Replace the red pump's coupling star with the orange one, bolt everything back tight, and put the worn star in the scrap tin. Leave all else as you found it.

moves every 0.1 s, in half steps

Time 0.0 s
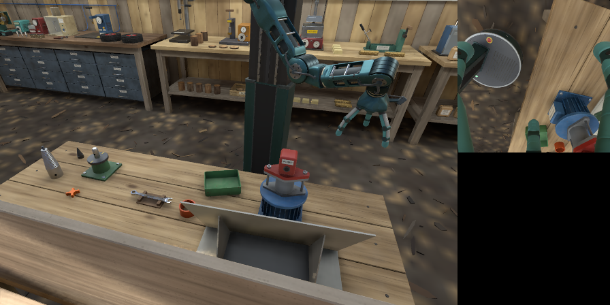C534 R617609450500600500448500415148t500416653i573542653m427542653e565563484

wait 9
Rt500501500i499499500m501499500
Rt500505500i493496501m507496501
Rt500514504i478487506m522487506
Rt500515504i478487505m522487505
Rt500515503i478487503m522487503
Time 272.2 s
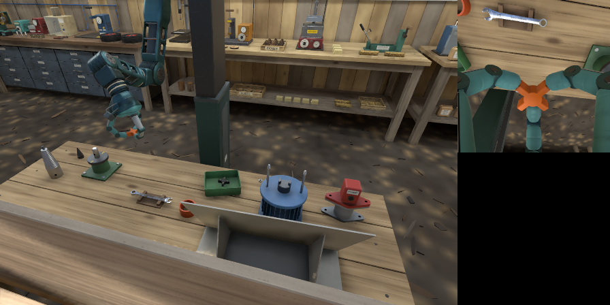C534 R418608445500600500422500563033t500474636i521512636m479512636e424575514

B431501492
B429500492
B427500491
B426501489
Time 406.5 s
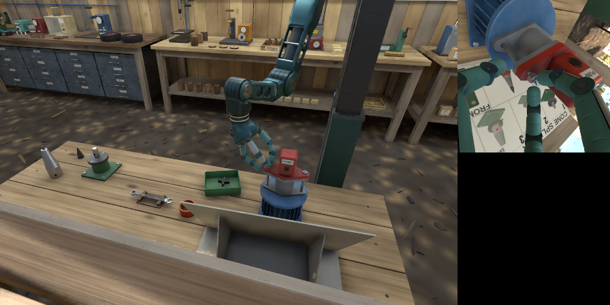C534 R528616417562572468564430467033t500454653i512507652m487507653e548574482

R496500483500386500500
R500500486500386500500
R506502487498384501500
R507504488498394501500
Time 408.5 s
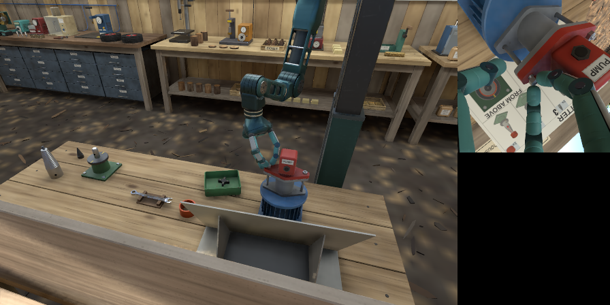C534 R530617419529572437531431435029t500454653i510506652m490506651e558580493

R494490494502458499500i502501500m499501500
R489498491501410497500
R487500487499388498500
R488500486500384500500i501501501
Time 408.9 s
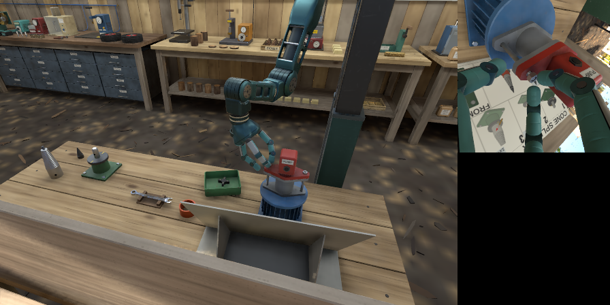C534 R529616417558571461559430460032t500454653i512507652m488507652e548574482

R496500486501384502500
R502500484499386503500
R504502485498386501500
R507506488500394500500
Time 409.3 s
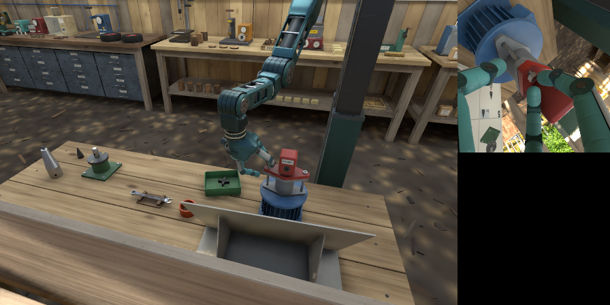C534 R529616415565572525567430526033t500454653i512507653m488507652e539559463

R504510495501434502500
R501514502499480503500
R498510508498528501500
R498506511500562500500i498499499
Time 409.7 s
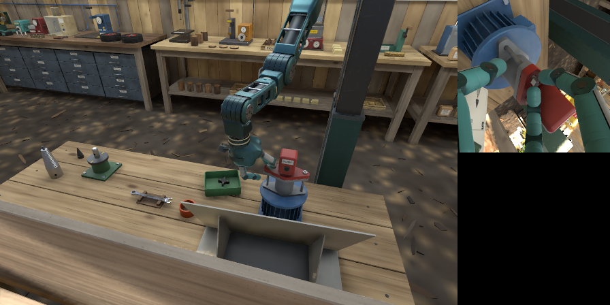C534 R528618415561572532564431534035t500454653i514508653m487507652e539555458

R497504514500576500500i496498498m501499501
R499502513500578500500i495497497m502499500
R502502513500580500500i494497496m504498500
R503502512501580497500i494496497m505497499
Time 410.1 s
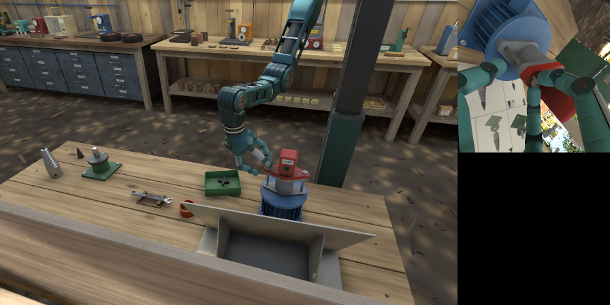C534 R528618417568573490572431490034t500454653i512507652m487508654e541566471

R505502511501580497500m506497497
R507502510500578500500
R508502509500578500500
R508502509501580497500
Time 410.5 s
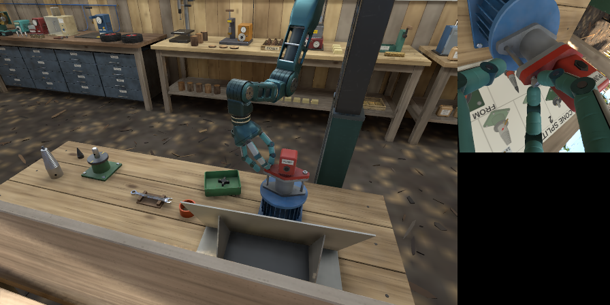C534 R529618418552572454555431453033t500454653i512507652m488507653e549575484

R510502508501580497500
R509500506502572499500
R507492503500546500500
R503486501
